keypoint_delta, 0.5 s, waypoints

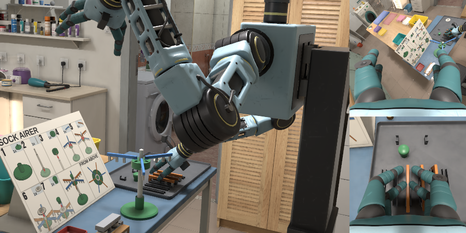R -33 568 1537, -62 73 29, 42 0 91, 14, tips 19 -15 131, 19 15 131, -19 9 130, -19 -9 130. L -180 51 996, -42 56 71, 90 33 27, 112, tips 19 66 131, 19 -66 131, -19 -66 131, -19 66 131. Base. Camera 614, 1 22 97, 100 -5 0

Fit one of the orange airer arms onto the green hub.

R499416453499500497503500505t500500500i500500500m500488494r500512494 L500500500 B500500500
